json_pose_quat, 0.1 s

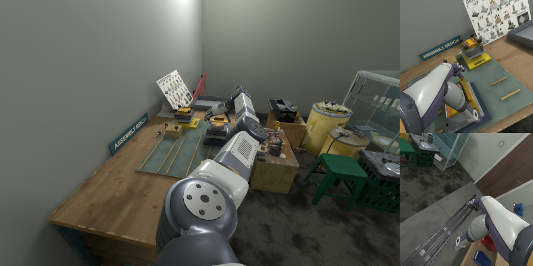R 625 1 272, 0 0 -100, 100 0 0, 96, tips 15 -12 123, 21 106 124, 4 106 125, -13 107 122, -28 104 102. L 268 929 122, 6 32 -95, 92 -39 -7, 96, tips 16 20 119, 21 -112 121, 3 -98 124, -12 -113 118, -28 -110 98. Base. Head 83 31. Camera 61 89 553, 10 85 -52, 99 -12 0
{"right": {"position": [0.625, 0.001, 0.272], "rotation": [0.000, -0.707, -0.707, 0.000], "gripper": 0.096, "thumb": [0.015, -0.012, 0.123], "index": [0.021, 0.106, 0.124], "middle": [0.004, 0.106, 0.125], "ring": [-0.013, 0.107, 0.122], "little": [-0.028, 0.104, 0.102]}, "left": {"position": [0.268, 0.929, 0.122], "rotation": [0.119, -0.824, -0.541, -0.115], "gripper": 0.096, "thumb": [0.016, 0.020, 0.119], "index": [0.021, -0.112, 0.121], "middle": [0.003, -0.098, 0.124], "ring": [-0.012, -0.113, 0.118], "little": [-0.028, -0.110, 0.098]}, "base": [0.000, 0.000, 0.000], "head": [1.450, 0.549]}

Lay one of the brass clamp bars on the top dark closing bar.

{"left": {"position": [0.268, 0.928, 0.120], "gripper": 0.095, "thumb": [0.015, 0.018, 0.120], "index": [0.021, -0.111, 0.121], "middle": [0.003, -0.091, 0.124]}}
